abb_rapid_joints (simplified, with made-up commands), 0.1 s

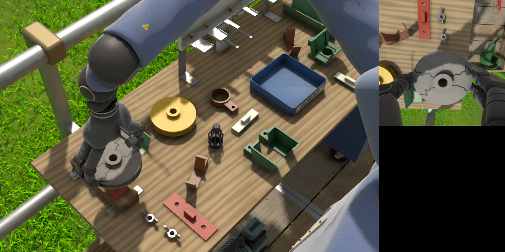R joints 126 2 -104 107 -67 30 104, 585 204 142, 1 1 -100, -5 100 1, 116, tips 0 -70 177, 15 69 179, -15 69 179. Torso joints 443. Camera 1 493 1066, 46 -41 -79, -67 -75 0
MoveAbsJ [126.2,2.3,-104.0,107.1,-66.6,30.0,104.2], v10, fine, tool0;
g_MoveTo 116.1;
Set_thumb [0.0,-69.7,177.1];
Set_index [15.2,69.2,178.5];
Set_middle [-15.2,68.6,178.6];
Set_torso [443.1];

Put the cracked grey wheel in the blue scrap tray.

MoveAbsJ [127.0,6.2,-103.5,110.1,-67.9,30.8,106.6], v300, fine, tool0;
g_MoveTo 101.4;
Set_thumb [0.0,-36.9,176.1];
Set_index [15.2,41.9,178.6];
Set_middle [-15.2,41.5,178.6];
